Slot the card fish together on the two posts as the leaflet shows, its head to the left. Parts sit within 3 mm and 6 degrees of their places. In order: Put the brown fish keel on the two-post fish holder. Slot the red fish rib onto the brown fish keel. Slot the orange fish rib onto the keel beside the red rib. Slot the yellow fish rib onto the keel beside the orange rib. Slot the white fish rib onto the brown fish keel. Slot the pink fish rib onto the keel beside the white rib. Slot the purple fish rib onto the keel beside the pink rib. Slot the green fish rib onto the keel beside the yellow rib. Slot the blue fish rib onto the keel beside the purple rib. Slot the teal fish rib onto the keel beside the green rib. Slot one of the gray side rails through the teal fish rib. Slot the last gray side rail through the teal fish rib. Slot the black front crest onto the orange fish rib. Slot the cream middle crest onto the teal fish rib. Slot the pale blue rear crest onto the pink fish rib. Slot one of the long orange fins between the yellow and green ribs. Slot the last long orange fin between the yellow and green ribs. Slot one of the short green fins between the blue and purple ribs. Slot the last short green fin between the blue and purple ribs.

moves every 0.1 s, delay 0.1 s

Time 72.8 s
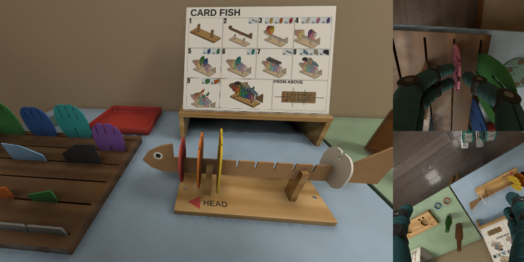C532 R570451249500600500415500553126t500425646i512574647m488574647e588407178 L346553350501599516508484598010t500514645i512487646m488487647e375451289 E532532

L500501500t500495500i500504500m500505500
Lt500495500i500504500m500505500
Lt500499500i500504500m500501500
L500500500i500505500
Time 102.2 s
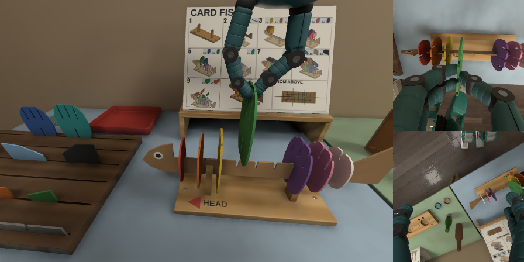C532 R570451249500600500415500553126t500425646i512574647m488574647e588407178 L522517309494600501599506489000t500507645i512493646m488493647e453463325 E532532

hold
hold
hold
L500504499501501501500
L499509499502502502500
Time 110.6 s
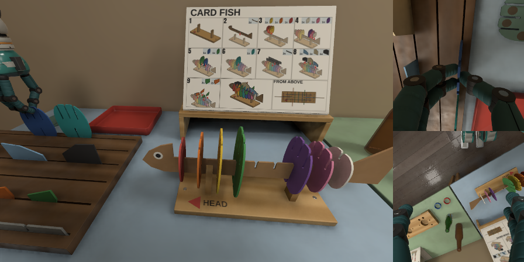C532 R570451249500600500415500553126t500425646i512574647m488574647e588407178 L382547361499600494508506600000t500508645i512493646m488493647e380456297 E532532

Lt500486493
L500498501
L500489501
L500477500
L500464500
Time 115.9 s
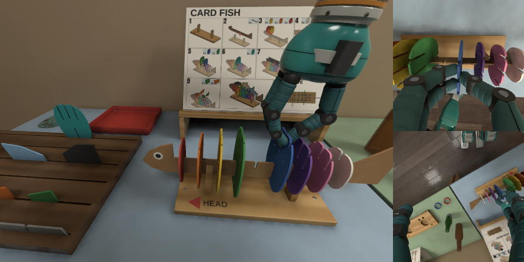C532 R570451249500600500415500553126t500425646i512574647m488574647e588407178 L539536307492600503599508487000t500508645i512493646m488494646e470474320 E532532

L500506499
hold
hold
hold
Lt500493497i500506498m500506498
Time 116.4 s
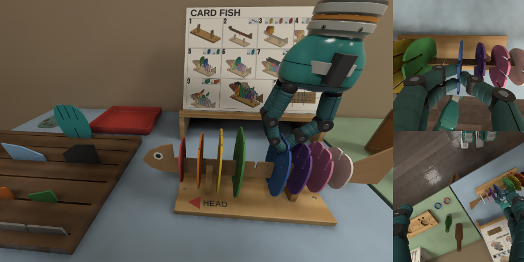C532 R570451249500600500415500553126t500425646i512574647m488574647e588407178 L539538307492600503599508487000t500508645i512493646m488494646e470476320 E532532

Lt500501500i500501500m500501500
Lt500502500i500498500m500498500
Lt500503500i500497500m500497500
Lt500503500i500496500m500496500
hold
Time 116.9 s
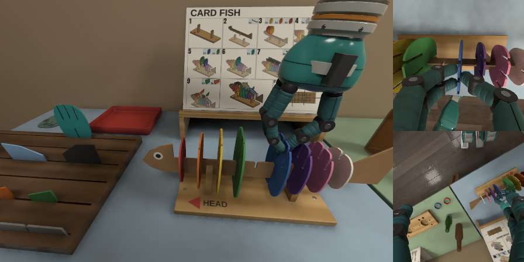C532 R570451249500600500415500553126t500425646i512574647m488574647e588407178 L539538307492600503599508487004t500511645i512490646m488491647e470476320 E532532

Lt500502500i500497500m500496500
hold
Lt500501500
hold
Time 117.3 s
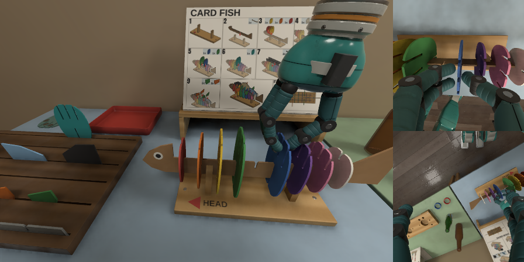C532 R570451249500600500415500553126t500425646i512574647m488574647e588407178 L539538307492600503599508487009t500513645i512488646m488487647e470476320 E532532

Lt500501500
L500499501
L500497500
L500496500
L500490500
L500481500
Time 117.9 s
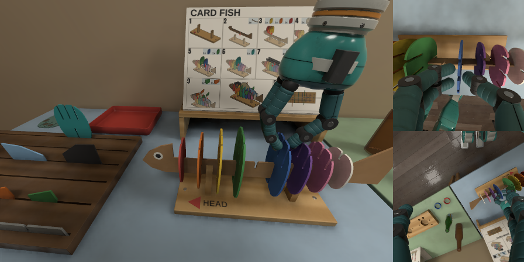C532 R570451249500600500415500553126t500425646i512574647m488574647e588407178 L539537307492600503599508487010t500514645i512487646m488487647e470475320 E532532

L489480505500496500500
L470488512500489500500
L456497518500484500500
L450500520500483500500
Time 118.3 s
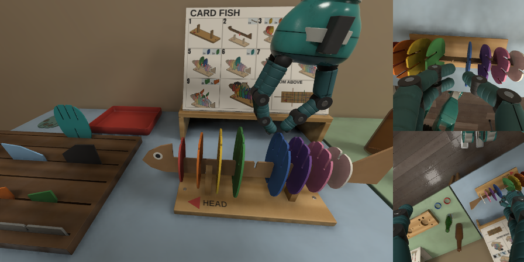C532 R570451249500600500415500553126t500425646i512574647m488574647e587407178 L530530311492600502600508498010t500514645i512487646m488487647e458471324 E532532

L449500520499482500500
L450500520499481500500
L450500520500481500500
L449500521500482500500
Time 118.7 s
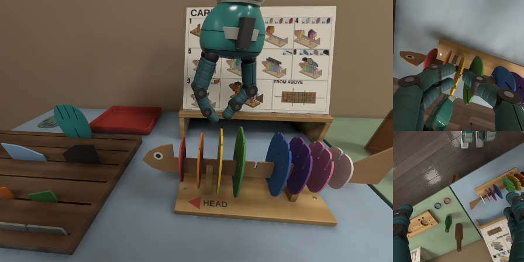C532 R570451249500600500415500553126t500425646i512574647m488574647e588407178 L508530320493600500596507526010t500514645i512487646m488487647e434470325 E532532

L449501521500482500500
L450501520499482500500
L450501520499482500500e453487485
L449502520500482501500
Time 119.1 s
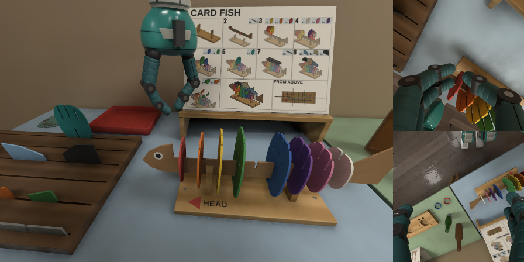C532 R570451249500600500415500553126t500425646i512574647m488574647e588407178 L488531328494600498587506549010t500514645i512487646m488487647e417468322 E532532

L449502520500481500500
L450502521500481500500
L450502521500482500500
L450503520500482500500
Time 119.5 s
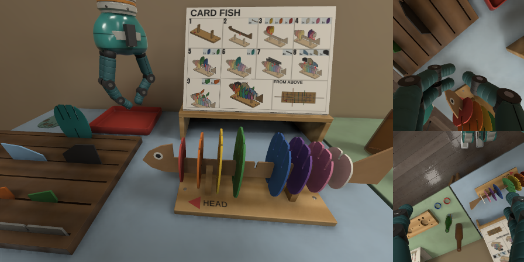C532 R570451249500600500415500553126t500425646i512574647m488574647e588407178 L465531337495600496570506571010t500514645i512487646m488487647e399462314 E532532

L450503520500482500500
L449503521501482500500
L449504521501482500500
L449504520500482500500
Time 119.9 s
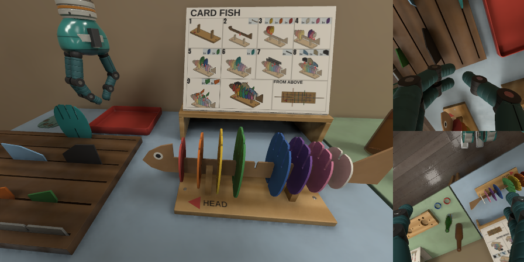C532 R570451249500600500415500553126t500425646i512574647m488574647e588407178 L443533346497600495547506588010t500514645i512487646m488487647e387457305 E532532

L450504520500481500500
L450504520501482500500
L456504518501484500500
L465506514500487500500
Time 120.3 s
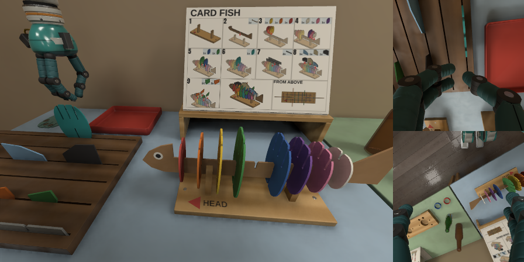C532 R570451249500600500415500553126t500425646i512574647m488574647e588407178 L418535356499600495518505598010t500514645i512487646m488487647e381454298 E532532

L478508509500492500500
L491510504
L498509501
L500504500500500501500
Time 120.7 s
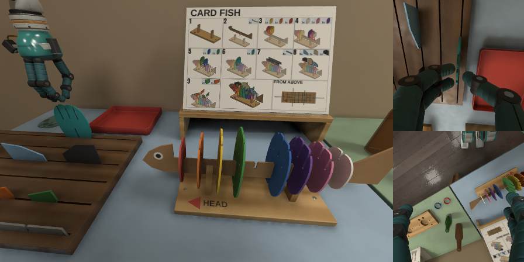C532 R570451249500600500415500553126t500425646i512574647m488574647e588407178 L410538359500600495508505600010t500514645i512487646m488487647e381455298 E532532

hold
hold
hold
L501507498
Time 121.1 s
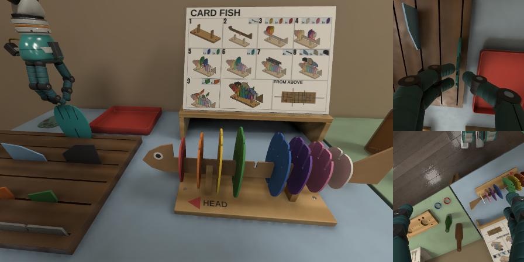C532 R570451249500600500415500553126t500425646i512574647m488574647e588407178 L410539359499600495508505600010t500514645i512487646m488487647e381455298 E532532

L502514497
L501514498
L500509499
L500505500
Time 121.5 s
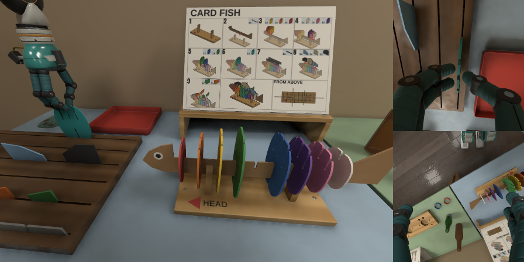C532 R570451249500600500415500553126t500425646i512574647m488574647e588407178 L410544359499600495508505600010t500514645i512487646m488487647e382457299 E532532

hold
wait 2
Lt500495500i500505500m500506500
hold
Lt500495500i500505500
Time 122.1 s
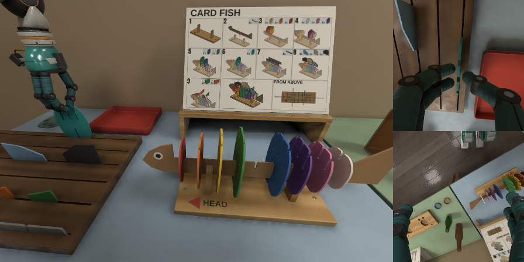C532 R570451249500600500415500553126t500425646i512574647m488574647e588407178 L410544359499600495508505600009t500513645i512488647m488487647e382457299 E532532

Lt500495500i500505500m500506499
Lt500499499i500501499m500502499
Lt500494497i500504498m500505498
L500494500t500489494i500508496m500509496
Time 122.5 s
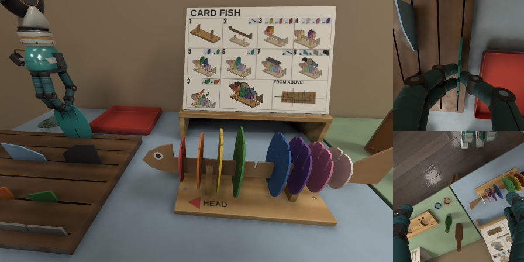C532 R570451249500600500415500553126t500425646i512574647m488574647e588407178 L410544359499600495508505600000t500509646i512492647m488492647e382457299 E532532

L500483500t500485493i500511495m500511495
L500470500
L500460500m500511495
L502453499m500512495
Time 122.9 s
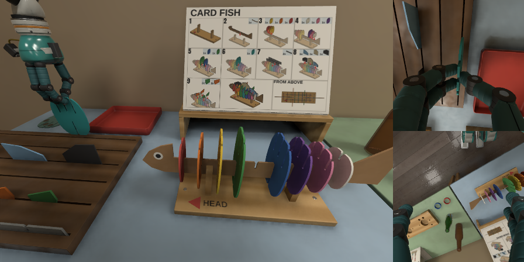C532 R570451249500600500415500553126t500425646i512574647m488574647e588407178 L410537359499600495508505600000t500508645i512493646m488493647e381454298 E532532

L506451498500502500500
L516455494500506500500
L529464488499511500500
L539475484499515500500
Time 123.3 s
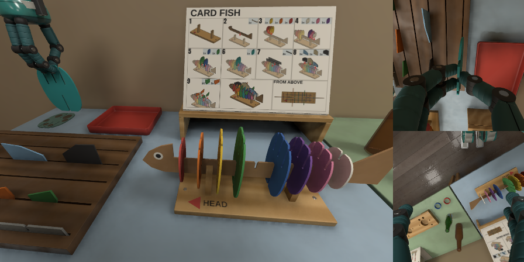C532 R570451249500600500415500553126t500425646i512574647m488574647e588407178 L416514357499600495514505599000t500508645i512493646m488493647e380448294 E532532

L545485482500518500500
L547491480500518500500e510501512
L547492480499518500500
L548491480499518500500
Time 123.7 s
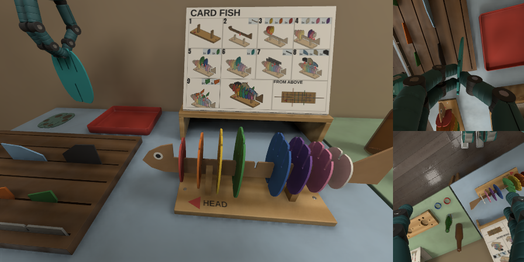C532 R570451249500600500415500553126t500425646i512574647m488574647e588407178 L433509349498600496537505593000t500508645i512493646m488493647e383448297 E532532

L547493480499518500500
L547492481500518499500
L547492481500518499500
L547493481500518500500
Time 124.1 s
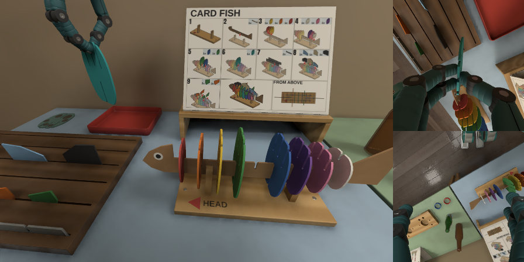C532 R570451249500600500415500553126t500425646i512574647m488574647e587407178 L454505340496600496561505579000t500508645i512493646m488493647e391452306 E532532

L548494480499518500500
L548494480499518500500
L547495481500518500500e540503520
L547496481500518500500
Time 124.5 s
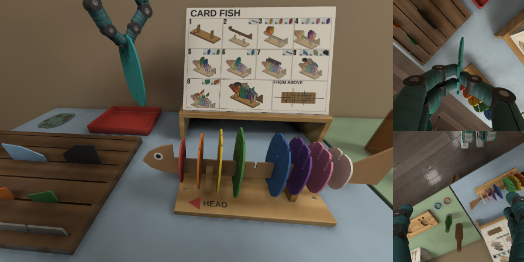C532 R570451249500600500415500553126t500425646i512574647m488574647e587407178 L477502330495600497582506556000t500508645i512493646m488493647e410455319 E532532

L547496480500518499500
L547497480500519499500
L547499481499518500500e546493508
L547500481499518500500e547490505
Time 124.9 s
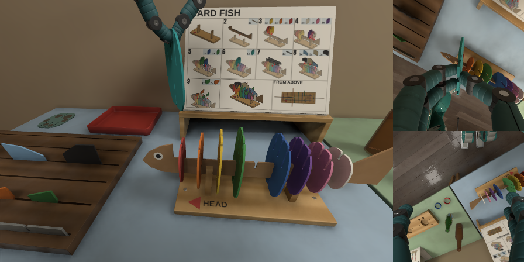C532 R570451249500600500415500553126t500425646i512574647m488574647e588407178 L498500322494600499595506531000t500508645i512493646m488493647e431455324 E532532

L547499480500518499500
L547501480500518499500
L547502481500518499500
L541512483500516500500e540496493
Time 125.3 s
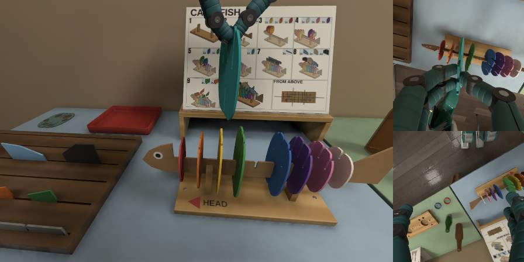C532 R570451249500600500415500553126t500425646i512574647m488574647e588407178 L517500314494600499600506507000t500508645i512493646m488493647e447454324 E532532

L530527487500512500500e528501495
L517533492500507499500e515511498
L506533497
L501523500
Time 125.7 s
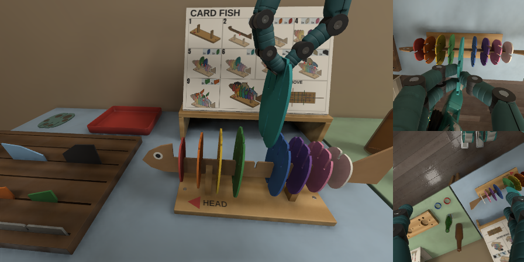C532 R571451249500600500415500553126t500425646i512574647m488574647e588407178 L530510308493600500599507489000t500508645i512493646m488493647e461456322 E532532

L499517500
L500510500
hold
hold
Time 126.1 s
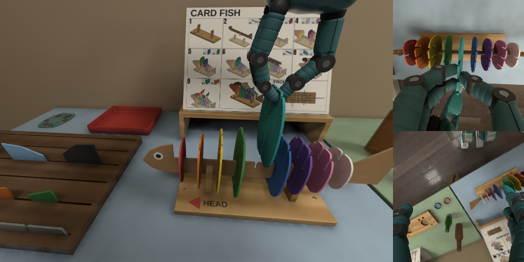C532 R570451249500600500415500553126t500425646i512574647m488574647e588407178 L531518308494600501599506488000t500508645i512493646m488493647e461461323 E532532

L499500500
hold
L499502500500500501500
L499505499500501503500
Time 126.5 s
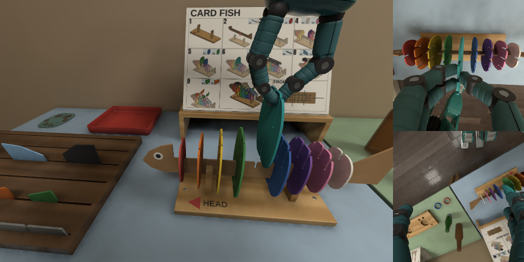C532 R570451249500600500415500553126t500425646i512574647m488574647e588407178 L531518308494600501599506488000t500508645i512493646m488493647e461461323 E532532

L499509499500501504500
L500511500
L500514500
L500519500
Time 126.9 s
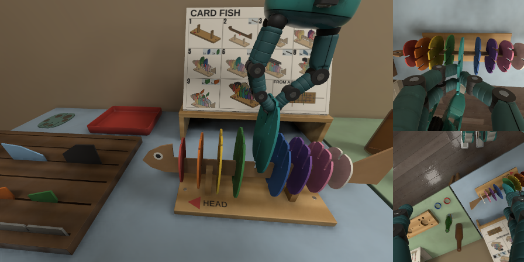C532 R570451249500600500415500553126t500425646i512574647m488574647e587407178 L530522308490600501599510487000t500508645i512493646m488493647e463462322 E532532

L500521500
L500521499
L500518499
L500514499
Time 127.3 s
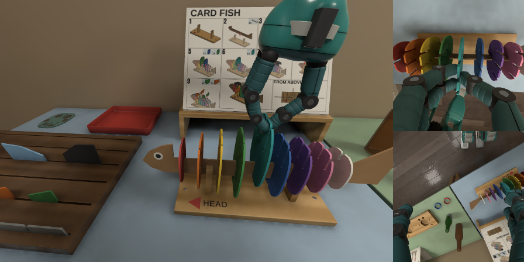C532 R570451249500600500415500553126t500425646i512574647m488574647e588407178 L530532308490599501599510487000t500508645i512493646m488493647e463468322 E532532

L500512500
L500510500
L500507500
hold
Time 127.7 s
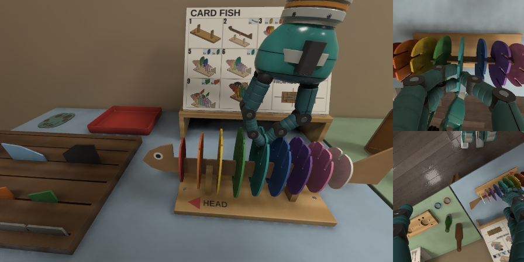C532 R570451249500600500415500553126t500425646i512574647m488574647e588407178 L530536308490600501599510487000t500508645i512493646m488493647e463470322 E532532

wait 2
Lt500494497i500505498m500506497
Lt500499500i500501500m500501500
Lt500502500i500498500m500498500
Lt500502500i500497500m500497500
Lt500503500i500497500m500497500
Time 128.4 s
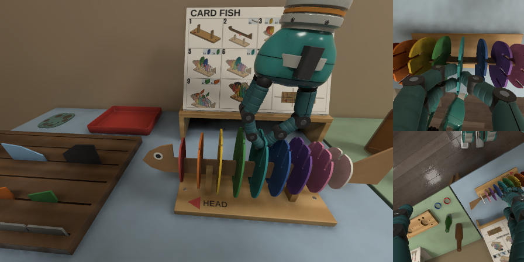C532 R570451249500600500415500553126t500425646i512574647m488574647e588407178 L530537308490600501599510487001t500510645i512491646m488492647e463471322 E532532

Lt500502500i500498500
Lm500497500
Lt500501500i500499500
hold
L500499500t500501500i500499500
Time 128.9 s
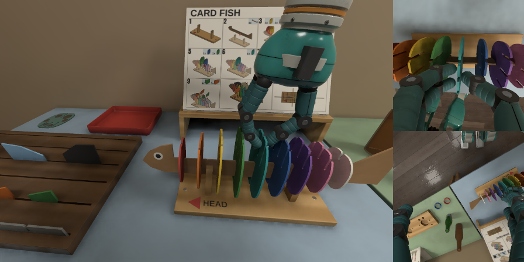C532 R570451249500600500415500553126t500425646i512574647m488574647e588407178 L530537308490600501599510487006t500512645i512489646m488488647e463471322 E532532

L500498500
L500496500
L500490500
L500481500
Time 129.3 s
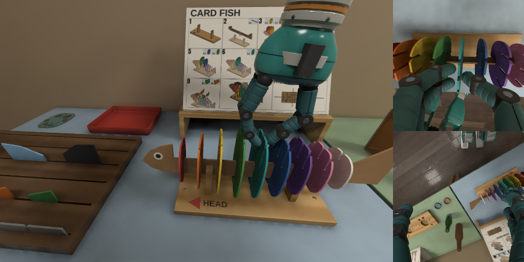C532 R570451249500600500415500553126t500425646i512574647m488574647e588407178 L530536308490600501599510487008t500513645i512488646m488488647e463470322 E532532

L493474502501498500500
L482471506501494500500
L468477511500490500500
L456489516500486500500
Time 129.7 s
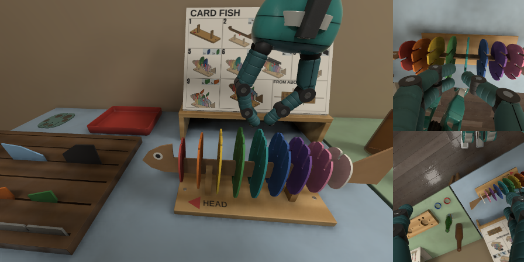C532 R570451249500600500415500553126t500425646i512574647m488574647e587407178 L526526309490600501599510492008t500513645i512488646m488488647e459464323 E532532

L449499518500484500500
L448501518500483500500
L449500518499483500500
L449500518499483500500
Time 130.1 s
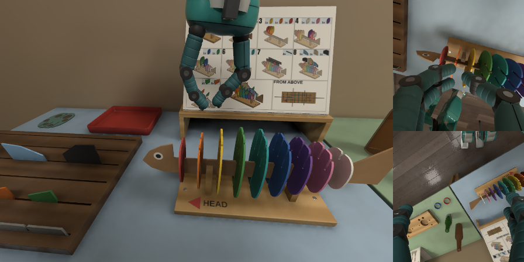C532 R570451249500600500415500553126t500425646i512574647m488574647e588407178 L503523317491600499598509518008t500513645i512488646m488488647e430461325 E532532

L448500518500483500500
L448500518500484500500e449488483
L448500516500484500500
L448500515500483500500
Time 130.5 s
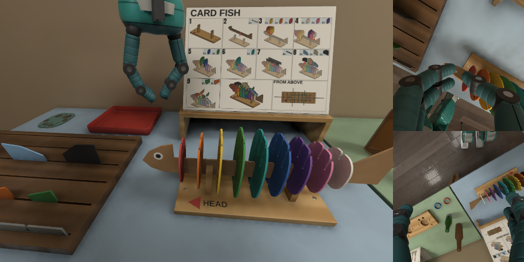C532 R570451249500600500415500553126t500425646i512574647m488574647e588407178 L483523325493600497591508540008t500513645i512488646m488488647e413458320 E532532

L447501513500483500500
L446502511500483500500
L446502507501483500500
L446503504501483500500
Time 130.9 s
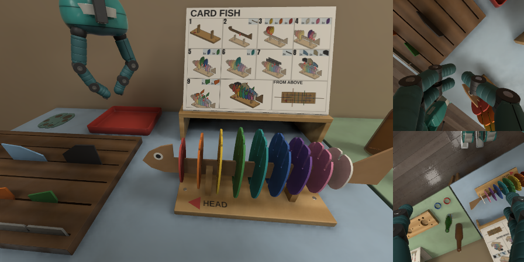C532 R570451249500600500415500553126t500425646i512574647m488574647e587407178 L456524331495600495576507565008t500513645i512488646m488488647e389452304 E532532

L446504501500483500500
L446504497500483500500
L446505493500483500500
L448506488500483500500
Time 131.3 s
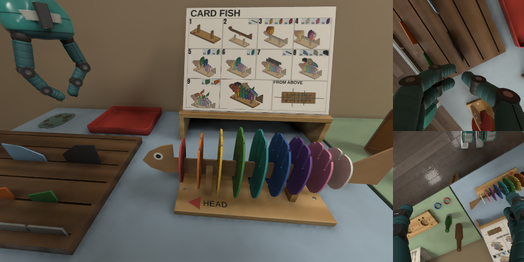C532 R570451249500600500415500553126t500425646i512574647m488574647e587407178 L435525331496600495559506580008t500513645i512488646m488488647e379446292 E532532

L448506485500483500500
L448506484501484500500e488484460
L449507484501485500500
L450509483500485500500
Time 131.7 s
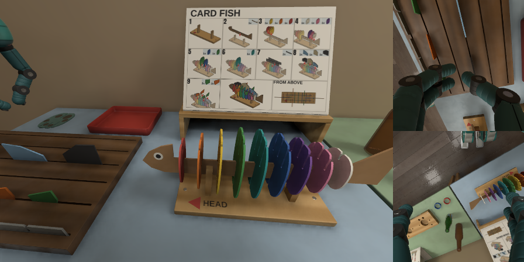C532 R570451249500600500415500553126t500425646i512574647m488574647e588407178 L411528325498600495537506593008t500513645i512488646m488488647e372438274 E532532

L458514486500487501500
L472520491500491501500
L485521495500495500500
L494517498
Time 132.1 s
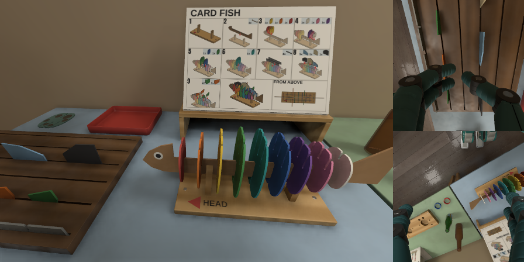C532 R570451249500600500415500553126t500425646i512574647m488574647e588407178 L393535319499600495518506598008t500513645i512488646m488488647e371434266 E532532

L498510499
hold
hold
L501500501
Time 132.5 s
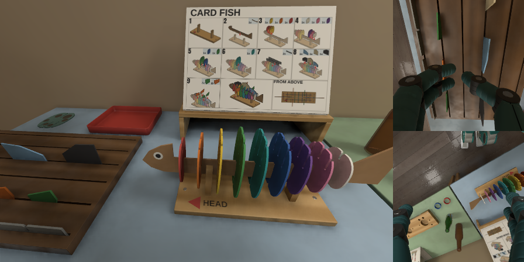C532 R570451249500600500415500553126t500425646i512574647m488574647e588407178 L391539318499600495517505598008t500513645i512488646m488488647e371434267 E532532

hold
B496498503
B487491512
B476483522
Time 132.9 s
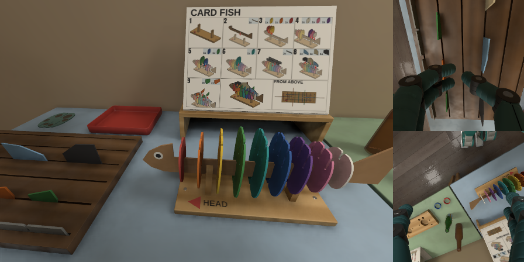C532 R570451249500600499415500553126t500425646i512574647m488574647e588407176 L392539319499600494517506598008t500513645i512488646m488488647e370434264 E532532

B469478528
B469478526
B478484519
B491494508
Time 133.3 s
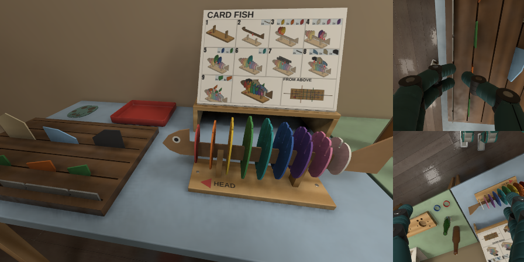C532 R570451249500600500415500553126t500425646i512574647m488574647e588407179 L392539319499600495517505598008t500513645i512488646m488488647e371434268 E532532

hold
hold
hold
hold
